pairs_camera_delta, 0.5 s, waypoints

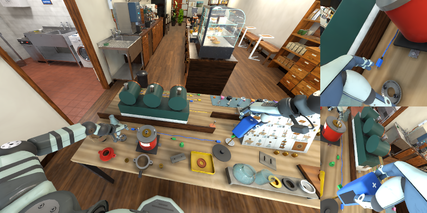R 368 62 452, 1 71 71, -58 -58 58, 35, tips 20 12 104, 19 61 105, 5 58 104, -8 32 49. L -267 197 776, -1 72 70, -46 62 -64, 81, tips 13 10 103, 20 -89 104, 5 -89 105, -8 -34 55. Base. Head 10 45. Camera 1566, 0 -71 -71

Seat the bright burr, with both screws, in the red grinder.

R: position x=+0 y=-1 z=-1 rotation rx=+0.2 ry=-0.1 rz=-0.4 grip=-15 thumb thumb_x=-1 thumb_y=+31 thumb_z=-9 index index_x=-1 index_y=-17 index_z=-5 middle middle_x=+0 middle_y=-12 middle_z=-4 ring ring_x=+0 ring_y=+0 ring_z=+0 | L: position x=-17 y=+19 z=+27 rotation rx=+0.2 ry=+0.0 rz=+0.0 thumb thumb_x=+0 thumb_y=+0 thumb_z=+0 index index_x=+0 index_y=+0 index_z=+0 middle middle_x=+0 middle_y=+0 middle_z=+0 ring ring_x=+0 ring_y=+0 ring_z=+0 | base forward=+0 left=+0 turn_left=+0.0 | head pan=+0.4 tilt=-0.1
